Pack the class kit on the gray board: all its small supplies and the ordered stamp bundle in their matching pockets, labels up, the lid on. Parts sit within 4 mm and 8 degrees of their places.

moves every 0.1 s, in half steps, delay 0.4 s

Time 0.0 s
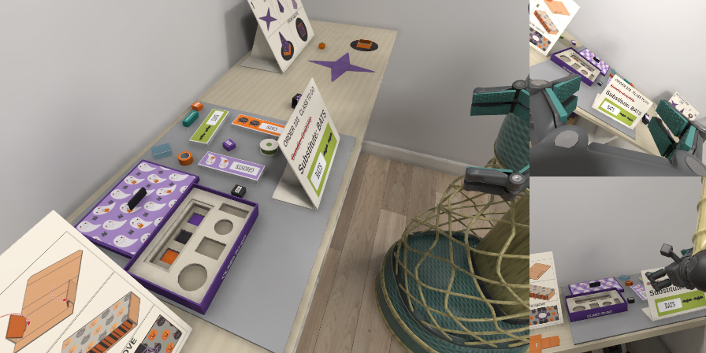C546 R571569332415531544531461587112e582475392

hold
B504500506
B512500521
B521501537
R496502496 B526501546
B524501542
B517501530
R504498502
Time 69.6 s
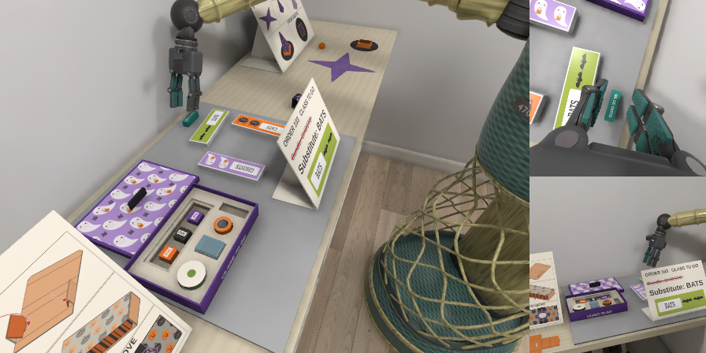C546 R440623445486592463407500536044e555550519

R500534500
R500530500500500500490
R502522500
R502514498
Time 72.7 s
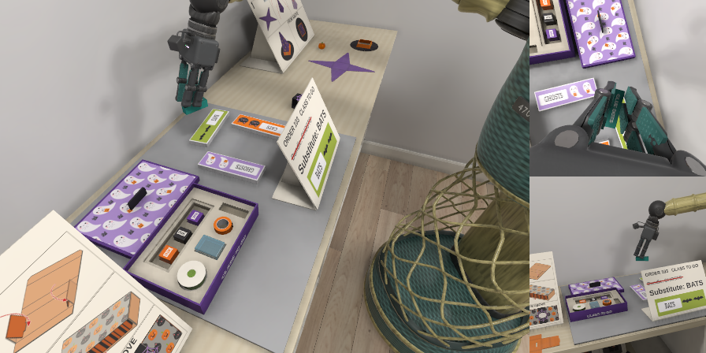C546 R454600413468592477441500581018e554531513

R532502426500536498500
R532506426500536500500
R534508428500536500500
R534510428500536500500e468488423
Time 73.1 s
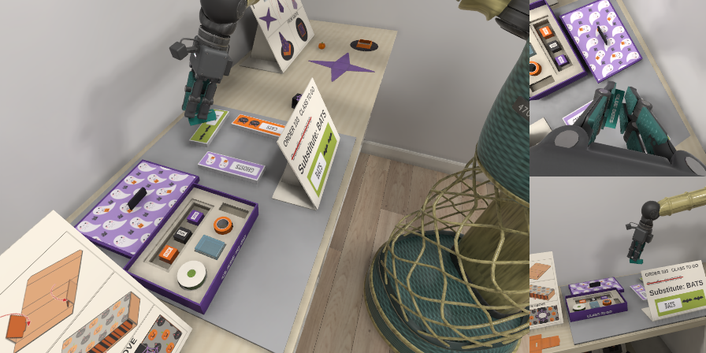C546 R460598398464592485462500592018e548524503

R534518428500536500500
R532526428500536500500
R532532428500534500500
R531542434500532500500
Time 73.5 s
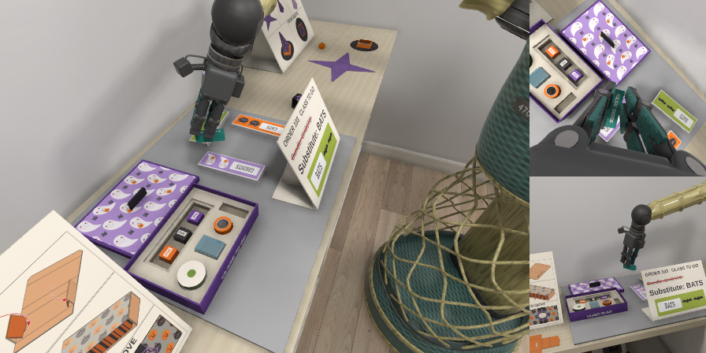C546 R468599380461592497492500600018e541518488

R528552443500530500500
R520554456500522500500
R512550469500514500500
R509540481498508500500
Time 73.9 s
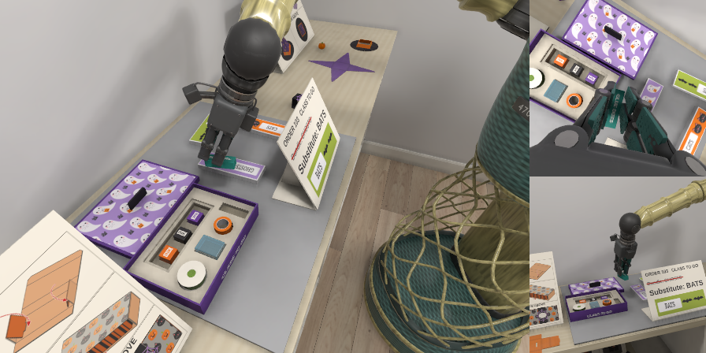C546 R474603367462592507516500599018e534517470

R505530491498504500500e492524487
R503518496
R502510500
hold
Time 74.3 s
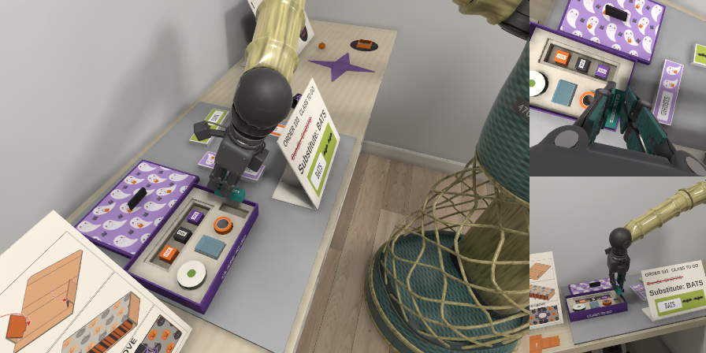C546 R479616354464592515537499593018e530522456

R500500500
hold
hold
hold
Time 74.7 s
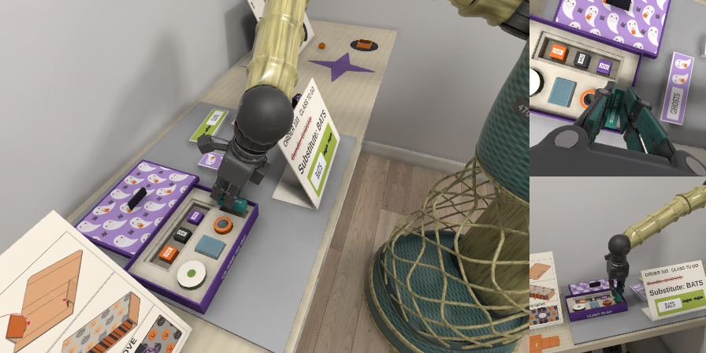C546 R480621353464592515538500592018e529525454

R502504498500502500500
R502512498
R500514500
R500514500
R500516500
